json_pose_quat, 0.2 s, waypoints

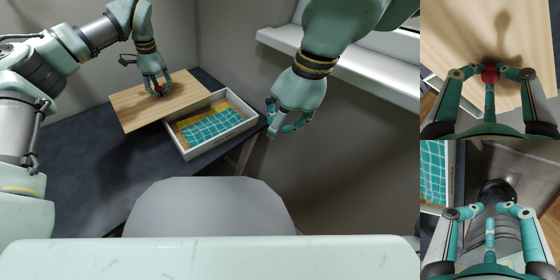R 342 -169 990, 0 0 -100, -94 -34 0, 27, tips 0 -21 147, 18 10 146, -19 11 146. L 599 190 910, 0 1 -100, 84 55 1, 17, tips 0 18 146, 14 -9 146, -12 -8 145. Base. Camera 100 0 1278, 58 -1 -81, -1 -100 0
{"right": {"position": [0.342, -0.169, 0.990], "rotation": [0.001, -0.817, 0.577, -0.001], "gripper": 0.027, "thumb": [0.000, -0.021, 0.147], "index": [0.018, 0.010, 0.146], "middle": [-0.019, 0.011, 0.146]}, "left": {"position": [0.599, 0.190, 0.910], "rotation": [0.002, -0.476, -0.879, -0.004], "gripper": 0.017, "thumb": [0.000, 0.018, 0.146], "index": [0.014, -0.009, 0.146], "middle": [-0.012, -0.008, 0.145]}, "base": [0.000, 0.000, 0.000]}

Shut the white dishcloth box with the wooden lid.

{"right": {"position": [0.342, -0.170, 0.990], "rotation": [0.002, -0.817, 0.577, -0.001]}, "left": {"position": [0.581, 0.116, 0.913], "rotation": [0.002, -0.483, -0.875, -0.004], "gripper": 0.025, "thumb": [0.000, -0.011, 0.127], "index": [-0.021, 0.013, 0.115], "middle": [0.021, 0.012, 0.116]}}
